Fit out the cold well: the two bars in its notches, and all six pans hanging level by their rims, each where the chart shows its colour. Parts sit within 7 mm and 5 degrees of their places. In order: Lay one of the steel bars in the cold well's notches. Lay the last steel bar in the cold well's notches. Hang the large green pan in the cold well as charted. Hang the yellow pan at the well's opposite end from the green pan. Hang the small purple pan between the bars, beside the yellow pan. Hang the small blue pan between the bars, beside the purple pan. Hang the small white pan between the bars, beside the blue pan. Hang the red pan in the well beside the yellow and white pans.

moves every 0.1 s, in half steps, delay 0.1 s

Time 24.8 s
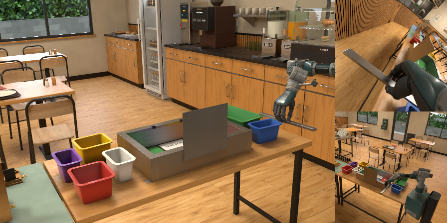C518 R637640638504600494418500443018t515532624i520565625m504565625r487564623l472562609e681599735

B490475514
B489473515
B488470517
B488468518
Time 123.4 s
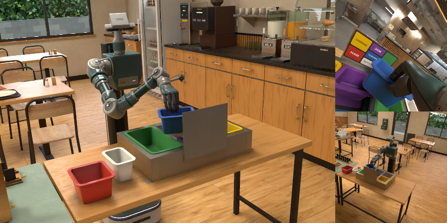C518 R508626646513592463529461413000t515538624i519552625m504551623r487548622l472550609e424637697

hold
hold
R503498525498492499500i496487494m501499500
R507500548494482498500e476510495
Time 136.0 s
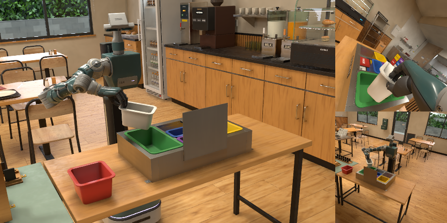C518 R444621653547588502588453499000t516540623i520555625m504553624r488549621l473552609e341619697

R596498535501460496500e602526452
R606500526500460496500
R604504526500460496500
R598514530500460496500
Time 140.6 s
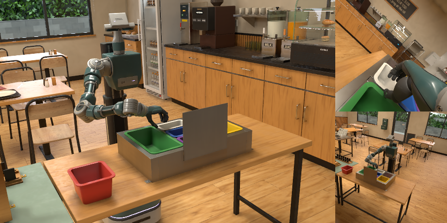C518 R487650674538589525566454559033t515521624i521568626m504568625r487569622l472571609e388637689

R459464456502524501500t500504500
R444476440502532501500
R435486430499536502500
R428494425501540503500t500501500
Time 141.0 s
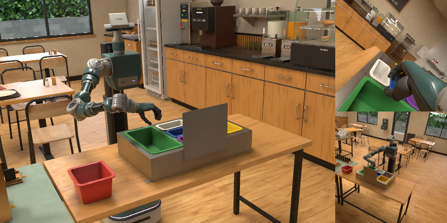C518 R478644663542589519576454546029t515525625i521568626m504568625r487569622l472571609e379633688

R428496425501540503500e434486511
R431496424499540502500e438484510
R428496425499540502500e442484512
R424496432501542503500e440486517
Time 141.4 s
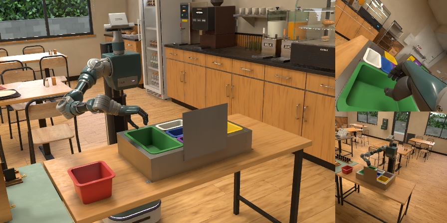C518 R465643648544589509586455525028t515525625i521568626m504568625r487569622l472571609e365631690

R419496438501542503500e436482520
R416496446499540502500
R415496449499540502500
R420496445499540502500
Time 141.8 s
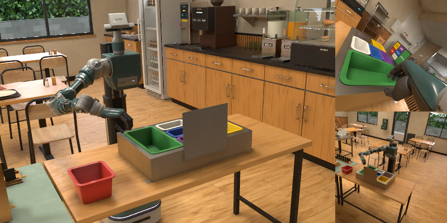C518 R445643632544590495590456495028t515525625i521568626m504568625r487569622l472571609e352627694

R430498436499540502500
R442500424501540503500
R450500414501542503500
R453504411499542502500
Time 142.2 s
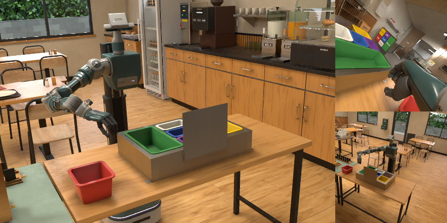C518 R431643617540590484585457469028t515525625i521568626m504568625r487569622l472571609e344624697

R451510412499542502500e511490489
R445520416499540502500e511492489
R441526421499540502500
R443532426499540502500
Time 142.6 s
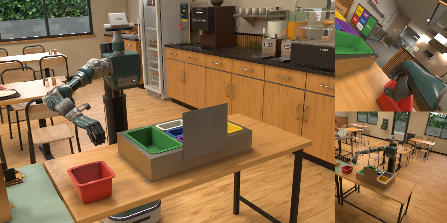C518 R420646599533591474573458446028t515525625i521568626m504568625r487569622l472571609e346622695

R445530431501538503500
R456524447499530502500
R469514464499522502500
R482510480499514502500
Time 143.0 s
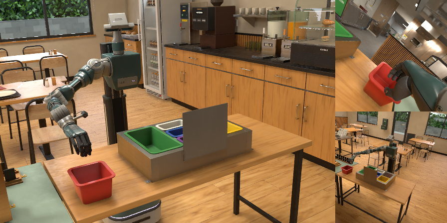C518 R409652585525591468558459430028t515525625i521568626m504568625r487569622l472571609e349622693

R491504490499508502500
R497502497
R498500499500502500500
hold
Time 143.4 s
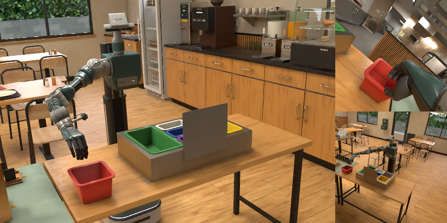C518 R406653582523592467555460427028t515525625i521568626m504568625r487569622l472571609e351622692

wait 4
R502496505
hold
hold
hold
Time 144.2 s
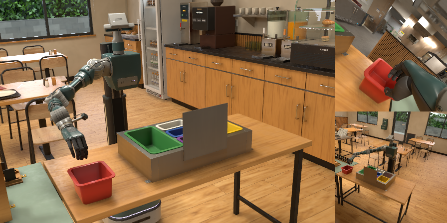C518 R407653582523592467555460426028t515525625i521568626m504568625r487569622l472571609e351622692

R502512505
R506526507501500498500
R510540506
R509542506499500497500
R507540505499498497500
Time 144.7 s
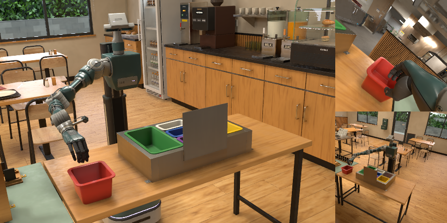C518 R407658583524592468554460426028t515525625i521568626m504568625r487569622l472571609e352625693

R503532503t500503500i500496500m500497500r500497500l500497500
R504518500t500506500i500494500m500495500r500495500l500495500
R506504496i500494500m500495500
R504496495t500505500i500493500m500495500r500495500l500495500
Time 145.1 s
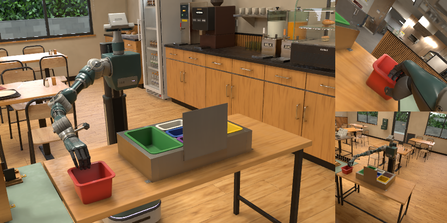C518 R408666583525591468554459427023t515528625i521565626m504566625r487567622l472568609e354628693

R505496498t500505500i500494500m500495500r500495500l500495500
Rt500505500i500493500m500495500r500495500
Rt500505500i500493500m500495500r500495500l500496500
Rt500505500i500493500m500495500r500495500l500496500
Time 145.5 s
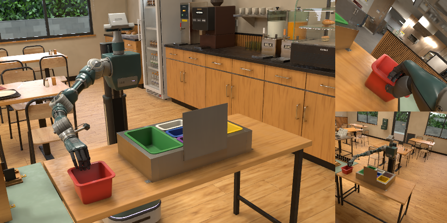C518 R409665581525591467554459427010t515534625i521558626m504559625r487560622l472562609e356628692

Rt500500499i499498499m500495500r500495500l500496500
Rt500500499m500495500r500495500l500496500
Rt500508498i499492498m500499500r500493500l500493500
Rt501518495i499488497m500498498r500493500l500491500
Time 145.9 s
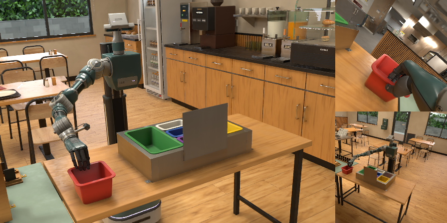C518 R409665581525591467554459427006t515534625i521555626m504554626r487555622l472558609e356628692

Rt503527490i499484494m500496496
R501494503t503528488i498482492m500494496r501495498
R504474506m501495498r501494497
R507450509502496501500t502525489
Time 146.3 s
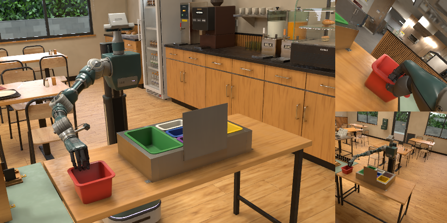C518 R409665581525591467554459427001t515537624i520553626m504553624r487550623l472550609e356628692

R516426519502492501500t502523491i503481493m501495498
R528412528501486498500i503480492r501497499l501499500e485468494
R539406539499480497500e485468494
R546406546499474497500t499523490i497481492m500497498
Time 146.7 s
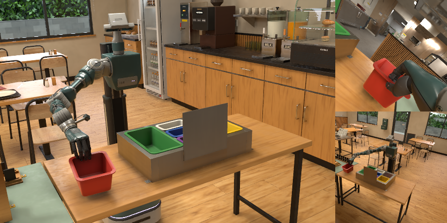C518 R412653584527591469558459430000t518539624i522554627m505551624r487548621l472549609e353623692

R552412553499470497500t498524490i497483493r501496498
R556416554499468497500
R559428557499468497500
R566442562500470496500
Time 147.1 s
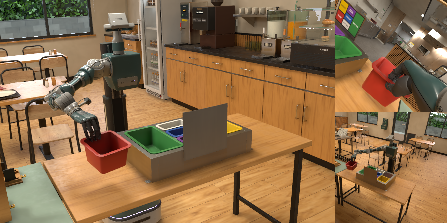C518 R423635594534591475571458443000t518539624i522554626m504551624r487548622l473550610e351618691

R572464569501470496500t497523490i499481492
R577480573501470498500
R582492577499468497500e517510496
R583496578500468496500t496523490i497482492m500498499
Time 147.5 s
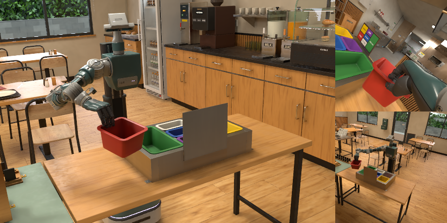C518 R437626607540590483581457459000t518539624i522554627m504551624r487548622l472549609e354618689

R583498580500470496500i497483493l501498499
R583498580499470497500
R583500580499470497500t495524490i494487494r501495497l502497499
R583498578501470496500
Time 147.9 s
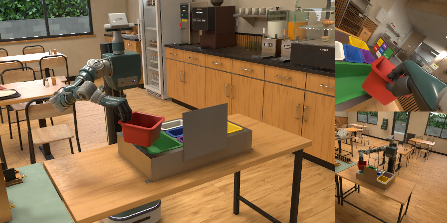C518 R454626624544589491587455478000t518538624i525553626m504551624r487549622l473550610e359621688

R583500578501470496500i496484493
R583498578499468497500t495521491i499481492e549510489
R583498578499468497500
R582496577500470496500
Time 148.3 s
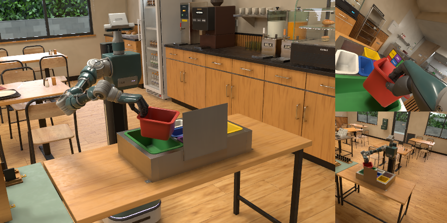C518 R470626638546589500588454495000t517540623i521555626m504552624r487548621l473548609e368624686

R583500578500470496500i503479491l500500499
R583498578500470496500
R583498578500470496500
R582498577499470497500t496521491i499482493m500498499l499499500e574502497
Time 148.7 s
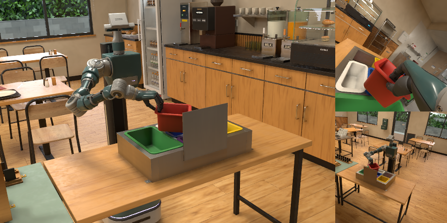C518 R487626654547588509587452515000t516540623i519554626m504552624r487548621l473548609e382627684

R582502577499470497500i498484494r501496498e578498498
R582504575500470496500
R582510577501470496500
R582514575500470496500i499480492
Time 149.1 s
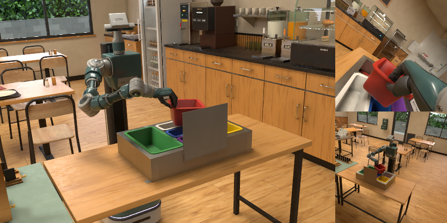C518 R506627672545587520579451535000t516539624i520555627m504552624r488548621l473549609e398627684

R579518574499470497500
R574518568499472497500
R558514555499478497500t495524490i495488495m500500501
R540510539501486498500i494491496m500501501
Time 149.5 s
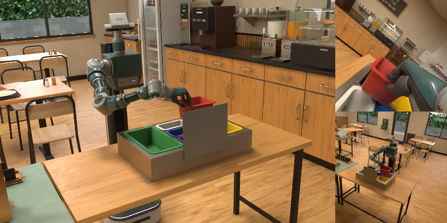C518 R522630687541586529569450551000t516536624i526551626m504551624r488549621l473550609e416627688

R523504524501492498500
R514502514501496498500i497484493m500496497l500497499
R507500509t496521491i498481492
R504500506500498500500
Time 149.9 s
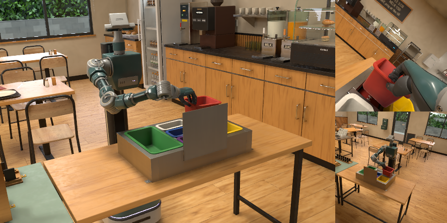C518 R529632693539586532565449557000t516539624i520555627m504552625r487549621l472549609e423626691

hold
Ri498483493
hold
hold
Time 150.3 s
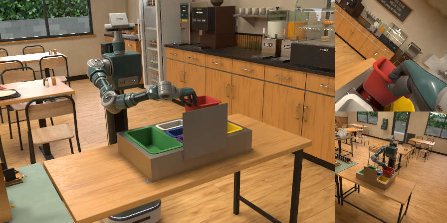C518 R529632693539586533564449557000t516538624i522553626m504551624r488548621l472549609e424626691

hold
hold
R499500502
hold
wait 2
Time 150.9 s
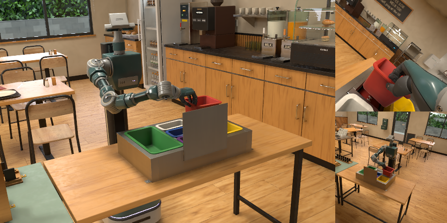C518 R529632693539586533564449557000t516539624i521554626m504551624r488548621l472548609e424626691

R503516503500498496500t495521491m501497498e499504502
R505536504498498495500
R505558504495498496500
R505568504494498500500
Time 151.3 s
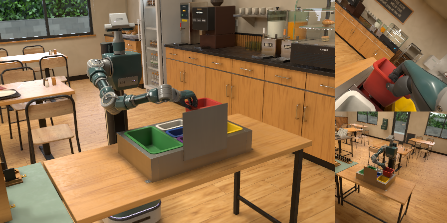C518 R530637693540586532563449558000t516539624i521554626m504551624r488548621l472548609e423627691

R504570506493498506500
R502560505494498510500
R500540504494500510500
R501524503494500509500
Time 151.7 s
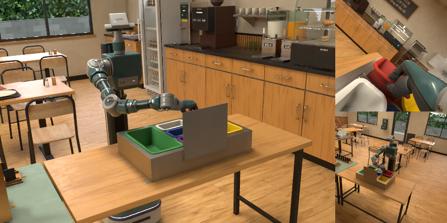C518 R530650693537588529564453561000t516539624i521554626m504551624r488548621l472548609e425631694

R500510504496500505500
R500504504
hold
R499500502500500500500
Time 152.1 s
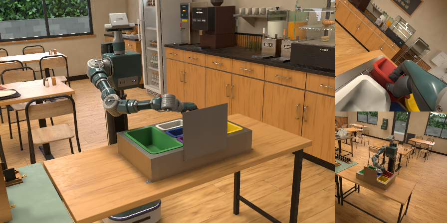C518 R530654693533591527566458562000t516539624i521554626m504551624r488548621l472548609e425631694

hold
hold
hold
R501500503497500501500t497511496i500491497m500498499r500498499
R504498501497502501500t500501500i500499500m500499500r500499500l500499500
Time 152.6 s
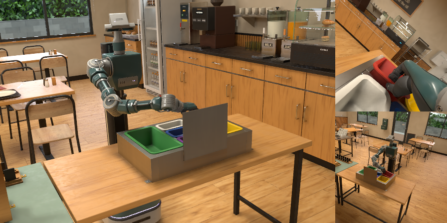C518 R530654693533591527566458562000t516539624i521554626m504551624r488548621l472548609e425631694

Rt500499500i500501500m500501500r500501500l500501500
R501496503t499500500i499499500
R499496502t499500499i500499499r500501500l499502500
R497494501t499502499l499500500
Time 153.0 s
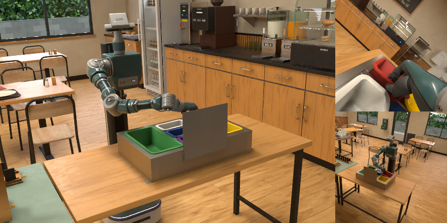C518 R530654693532591525567459562003t516536624i521556627m504552624r487549621l472549609e426631694

R496494500t499496499i500502498m500506500r500506500l500505500
R496492500t499490500i500515498m500513501r500515500l499516501
Rt499486500i500518497m500513501l501517501
Rt499487499i500513498m500510501r501509500l500512500
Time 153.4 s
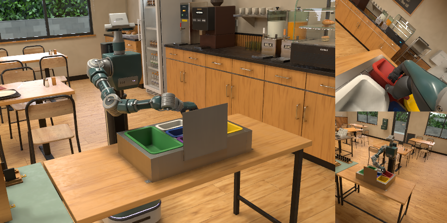C518 R530653693532591525567459562011t516531624i521558626m504558624r487555621l471555609e425631694

Rt499491499i500503500r500508500l501508499
Rt500497500i500498501
Rt500504501l501504500
Rt500507501
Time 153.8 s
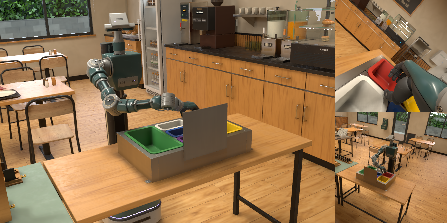C518 R530652692532591525567459562035t515519623i521570625m504568625r488568621l472569609e425631694

Rm500501500
R499496504
R495476502
R489454500499504502500t500497500i500503500m500504500r500503500l500503500
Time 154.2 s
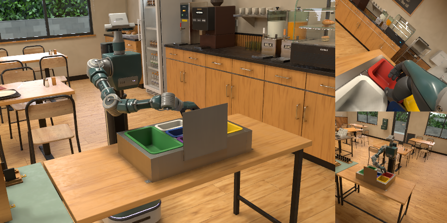C518 R530652693532591525567459562028t515525624i521569625m504568625r487569621l473571610e425631693

R475434497499510502500t500491500i500509500m500509500r500509500l500509500e469478475
R458428492499514502500t500485500i500514500m500514500r500512500l500513500
R436428488499520502500t500487500i500513500m500512500r500513500l500512500
R420434484499526502500l500508499
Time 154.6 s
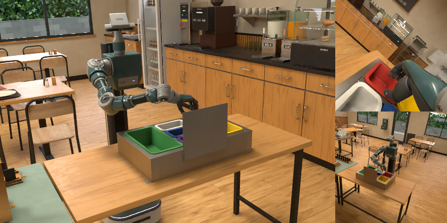C518 R525640691533591523571460558044t515518624i521577625m504577625r487577622l473579610e419627689

R414438484501528503500i500503500
R418444485501526503500
R438456489502522501500
R455470493500516500500
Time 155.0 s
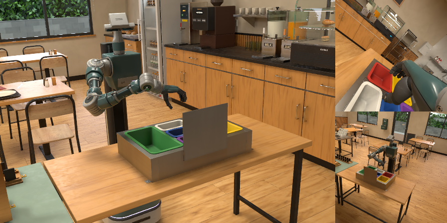C518 R508627687536592517581460544059t515510624i521584625m504584625r487585622l473587609e400626684

R474482496499510502500e468488494
R486488499e481488495
R493492502500502500500
hold
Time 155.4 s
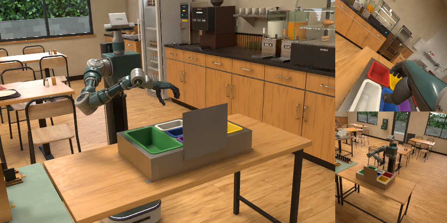C518 R501623685537592514584461537060t515510624i521584625m504584625r487585622l473587609e392624682

R499498502
hold
hold
hold
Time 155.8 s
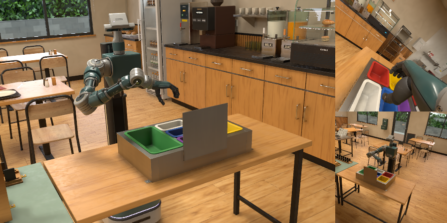C518 R501622685537592514584460537060t515510624i521584625m504584625r487585622l473587609e391624682

hold
hold
hold
hold
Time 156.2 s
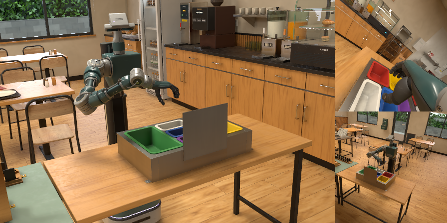C518 R501622685537592514584460537060t515510624i521584625m504584625r487585622l473587609e391624682

hold
hold
hold
hold
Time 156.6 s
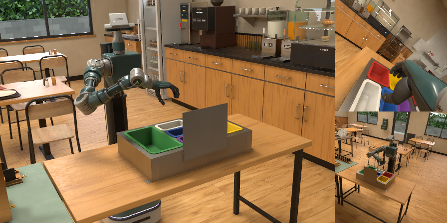C518 R501622685537592514584460537060t515510624i521584625m504584625r487585622l473587609e391624682

done
